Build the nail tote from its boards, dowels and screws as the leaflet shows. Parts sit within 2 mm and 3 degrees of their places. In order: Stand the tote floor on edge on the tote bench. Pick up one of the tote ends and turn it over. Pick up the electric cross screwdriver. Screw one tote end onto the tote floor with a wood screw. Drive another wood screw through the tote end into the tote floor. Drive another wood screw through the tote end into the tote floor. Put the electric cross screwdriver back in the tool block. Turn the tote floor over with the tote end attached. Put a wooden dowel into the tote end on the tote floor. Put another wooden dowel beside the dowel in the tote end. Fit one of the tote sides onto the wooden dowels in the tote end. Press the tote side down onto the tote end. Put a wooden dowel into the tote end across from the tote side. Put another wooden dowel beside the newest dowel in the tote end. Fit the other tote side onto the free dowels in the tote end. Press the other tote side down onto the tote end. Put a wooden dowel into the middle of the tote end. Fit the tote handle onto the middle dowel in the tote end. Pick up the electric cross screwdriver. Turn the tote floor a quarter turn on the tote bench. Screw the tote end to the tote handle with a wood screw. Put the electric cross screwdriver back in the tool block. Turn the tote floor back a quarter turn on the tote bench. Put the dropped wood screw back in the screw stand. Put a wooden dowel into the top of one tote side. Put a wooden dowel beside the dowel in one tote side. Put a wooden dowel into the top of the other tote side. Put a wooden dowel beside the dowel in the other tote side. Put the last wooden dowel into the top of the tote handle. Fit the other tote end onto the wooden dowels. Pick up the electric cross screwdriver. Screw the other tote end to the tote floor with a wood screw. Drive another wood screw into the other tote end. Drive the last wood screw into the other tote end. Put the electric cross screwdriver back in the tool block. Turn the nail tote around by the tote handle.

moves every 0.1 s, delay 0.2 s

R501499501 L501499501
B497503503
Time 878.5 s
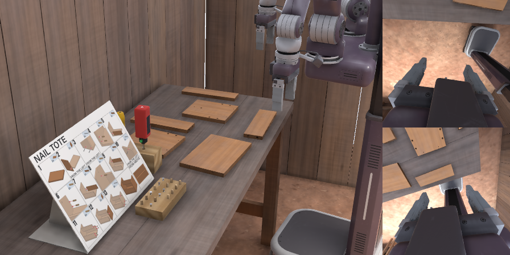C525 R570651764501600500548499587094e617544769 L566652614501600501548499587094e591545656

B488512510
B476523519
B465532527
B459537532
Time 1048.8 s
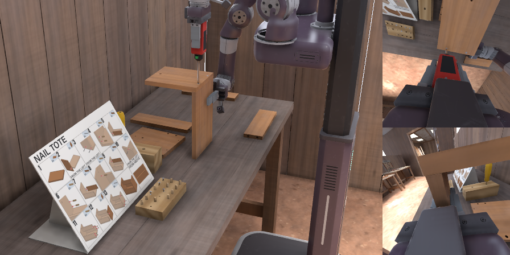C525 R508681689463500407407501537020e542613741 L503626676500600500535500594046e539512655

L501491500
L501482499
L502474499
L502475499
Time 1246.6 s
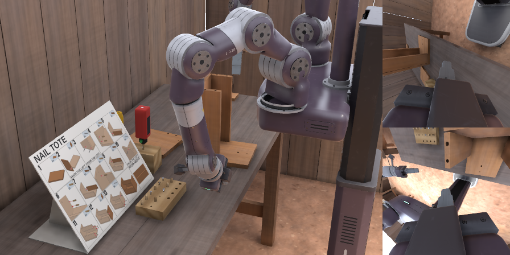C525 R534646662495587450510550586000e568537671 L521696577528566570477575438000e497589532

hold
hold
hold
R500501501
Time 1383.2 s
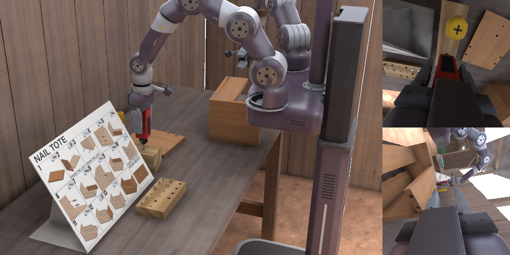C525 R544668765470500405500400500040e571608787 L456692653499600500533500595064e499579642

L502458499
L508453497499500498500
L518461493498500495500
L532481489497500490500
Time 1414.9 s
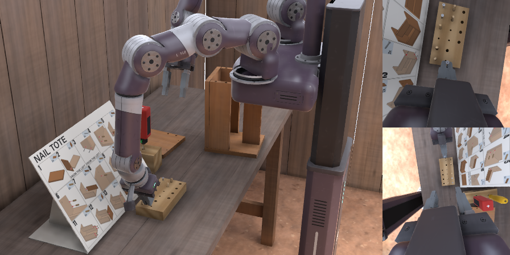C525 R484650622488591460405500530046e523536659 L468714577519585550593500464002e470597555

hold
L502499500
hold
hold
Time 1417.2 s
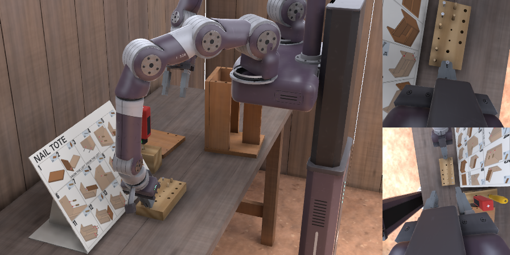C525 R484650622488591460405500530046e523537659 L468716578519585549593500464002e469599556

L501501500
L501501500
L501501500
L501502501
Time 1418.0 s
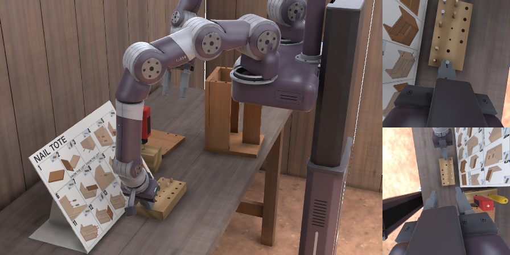C525 R484650622488591460405500530046e523537659 L468718578519585550593500464002e470601556

hold
L501499500500500500510
hold
hold
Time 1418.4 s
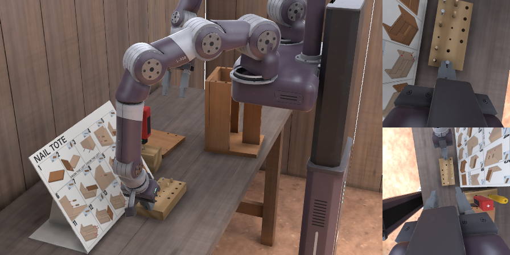C525 R484650622488591460405500530046e523537659 L468719578519585550593500464007e470601556

hold
hold
hold
L500494498
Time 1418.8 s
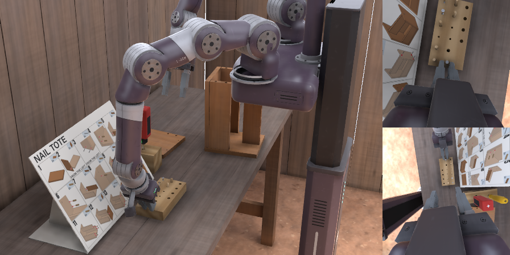C525 R484650622488591460405500530046e523537659 L468719578519585550593500464012e470601556

L499489495
L498484492
L498482491
L498486493
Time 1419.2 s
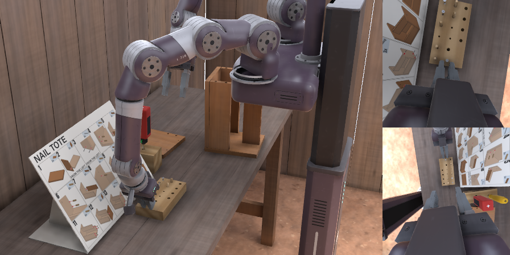C525 R484650622488591460405500530046e523537659 L467715576519585550593500464012e470598554

L499492496
L500496499
hold
hold
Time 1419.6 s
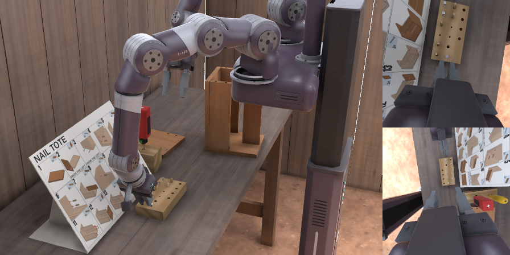C525 R484650622488591460405500530046e523537659 L466711574519585550593500464012e470594553

hold
R502497501 L501497500
R502490501e500491500 L501490500e500492500
R502481501e500483500 L502481501e500483500
R501475501e500477500 L502475501e500477500
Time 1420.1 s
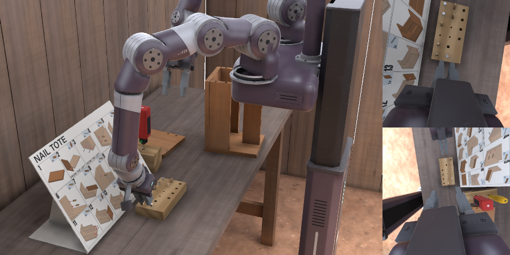C525 R484648622488591460405500530046e523535659 L466710574519585550593500464012e470593553

R501475501e500477500 L502475501e500476500
R501478500e499479499 L501478500e499479500
R502485500e497484498 L501484500e500486500
hold
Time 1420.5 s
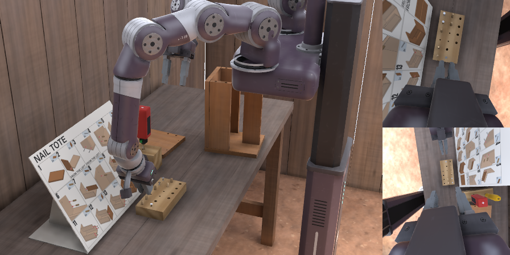C525 R484638622488591460405500530046e524525659 L466700574519585550593500464012e470583553

L501498501
hold
R501498501
hold
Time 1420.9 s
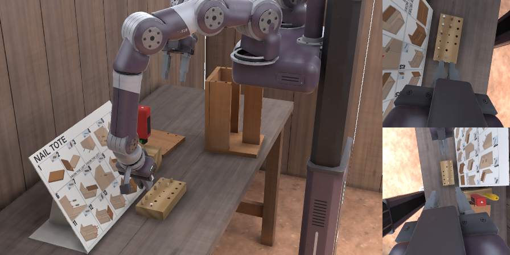C525 R484637622488591460405500530046e523524659 L466698574519585550593500464012e470581553

B500501500
B498507500
B496517501
B493528501
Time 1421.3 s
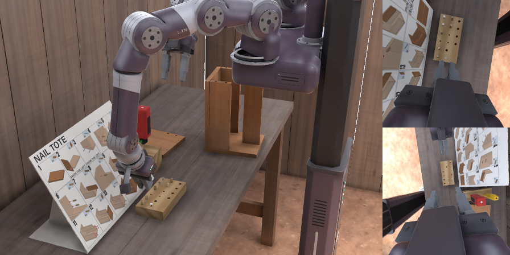C525 R484636622488591459405500530046e523523658 L466698573519585549593500464012e470581552

B491538501
B489546501
B488553502
B487558502
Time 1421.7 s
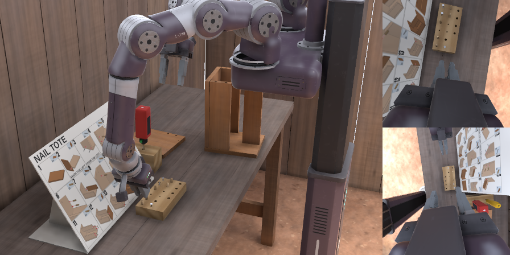C525 R482636606488591459405500530046e521523643 L464698558519585550593500464012e469581537

B486559502
B486559502
B486558502
B488554501
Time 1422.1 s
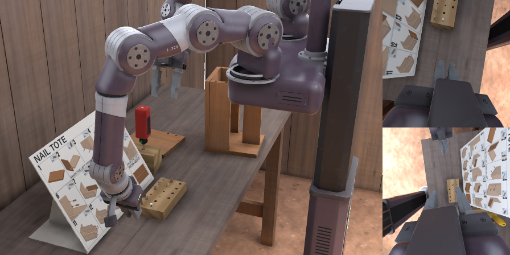C525 R478637580488591460404500529046e517524618 L461698532518585550594500465012e466581511

B489548501
B491540501
B493530501
B495520501
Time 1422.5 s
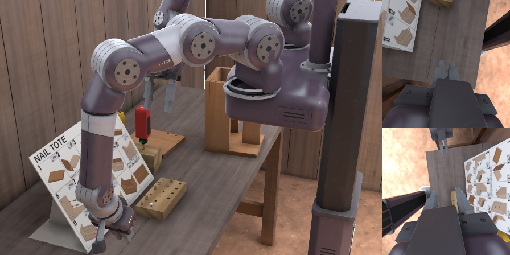C525 R475637559488591460404500529046e514523597 L458698510518585550594500465012e463581491

hold
hold
hold
hold
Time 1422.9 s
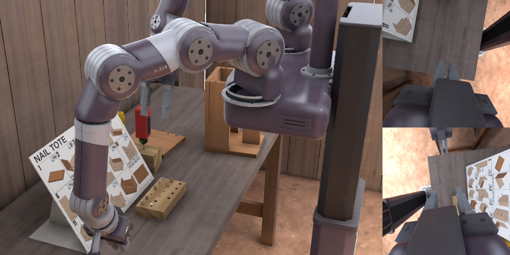C525 R475636554488591460404500529046e514523592 L458698505518585550594500465012e462581485

hold
hold
hold
hold
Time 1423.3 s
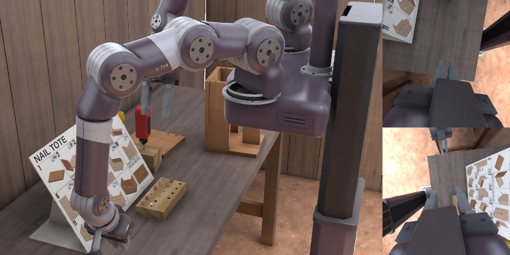C525 R475637554488591459404500529046e514524591 L458698506518585550594500465012e462581485

hold
hold
hold
R501504503500503500500
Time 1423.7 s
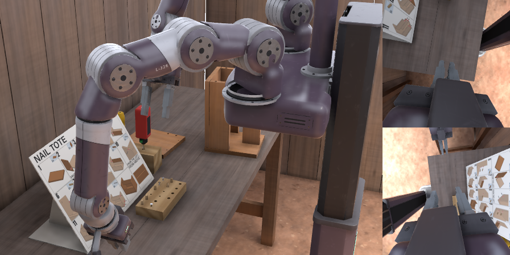C525 R475636554488591459404500529046e514523592 L458698506518585550594500465012e462581485

R502510507500507500495
R502519515500513500500
R502526521500518500497
R502532527500522501500
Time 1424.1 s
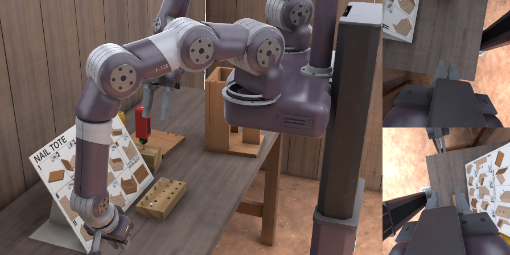C525 R475641557485591461408501538041e512526592 L458698506518585550594500465012e462581485

R503536529500525501496
R504538531500526500500
R504538531500526500497
R503537530500526501500
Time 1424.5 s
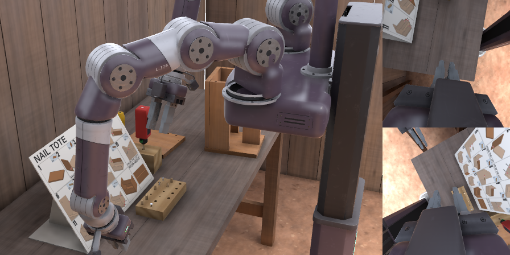C525 R475656568472591468425501567033e511537594 L458698506518585550594500465012e462581485

R503537530501527501496
R503536530501526500500
R503537531500526500497
R503537531500526501500
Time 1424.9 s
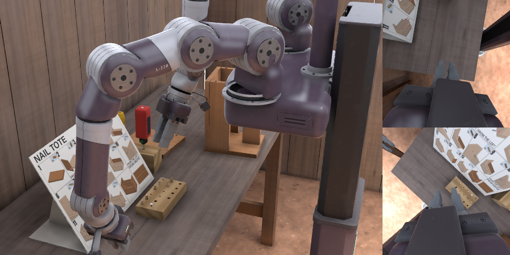C525 R476672581463591481455500589026e510551596 L458698506518585550594500465012e462581485

R503537530500526501500
R504537530500526501500
R505537531500527500500
R505537531501526500500
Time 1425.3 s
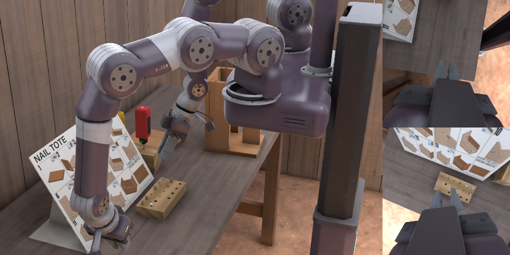C525 R477688593458591495490501599023e506566598 L458698506518585550594500465012e462581485

R504537529501525501500
R503536525500522501500
R503533520500518501500
R503526513500512501500
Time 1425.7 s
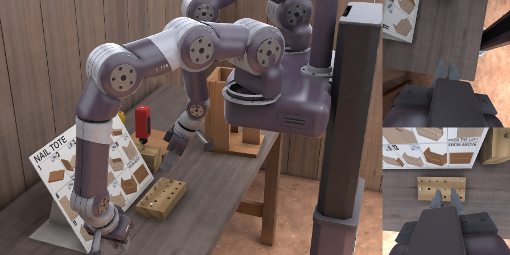C525 R478704605460591511525500597023e503582600 L458698506518585550594500465012e462581485

R502517507500506501500
R501508502
hold
R500499500
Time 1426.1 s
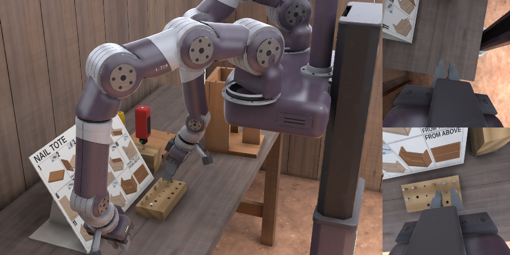C525 R479712609461591515536500593023e503590600 L458698506518585550594500465012e462581485

hold
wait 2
R500499500
hold
hold
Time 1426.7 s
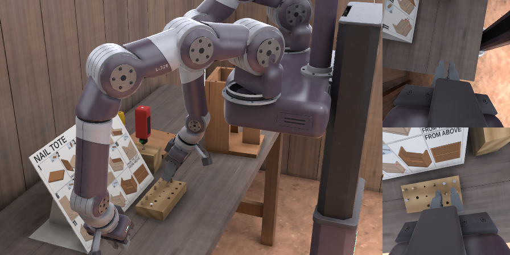C525 R479712609460591515535500593023e502590600 L458698506518585550594500465012e462581485

R501499501
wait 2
R500503499
R500507498
R500510498
R501512499
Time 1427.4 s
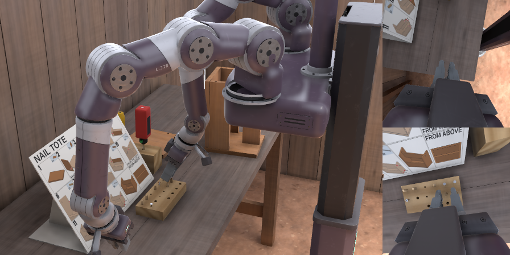C525 R478713609460590515536500593023e502592600 L458698506518585550594500465012e462581485

R501510500
R501506500
hold
R501500500
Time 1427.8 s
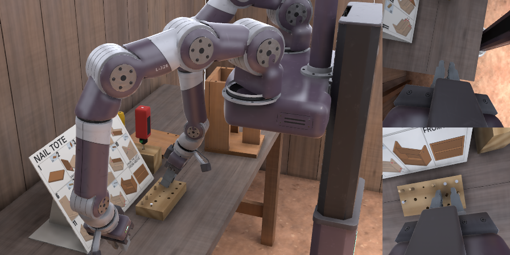C525 R478718608460591515535500593023e503596600 L458698506518585550594500465012e462581485

hold
hold
R501500501499501500477
hold
R501499501500500500500
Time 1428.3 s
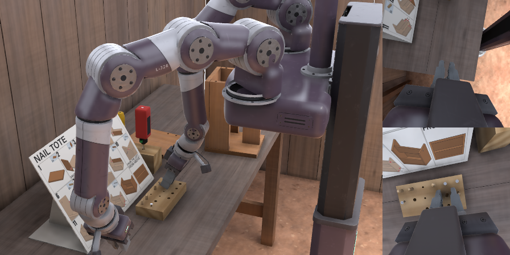C525 R478718608460591515536500593018e503596600 L458698506518585550594500465012e462581485

R501499500
R501499500
hold
hold
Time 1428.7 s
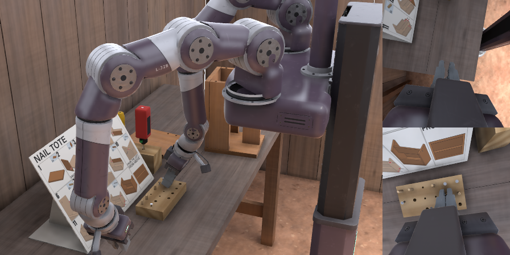C525 R478718608461591515536500593006e503596600 L458698506518585550594500465012e462581485

R501496501
R501492501
R502483502
R504476505
R508469513
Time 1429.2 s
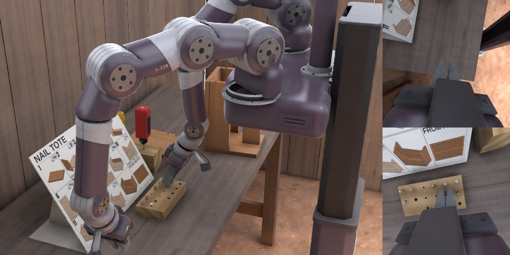C525 R478715608461591515536500593006e502593600 L458698506518585550594500465012e462581485

R513465522
R518463531500499500500
R521464538
R523464541501499500500
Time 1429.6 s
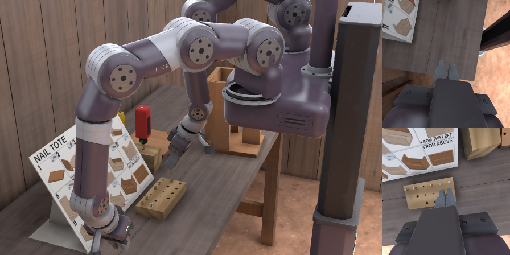C525 R482701616460591514535501594006e503579608 L458698506518585550594500465012e462581485

R524465542501499500500
R524465542501499500500
R524464541
R524464541501499500500
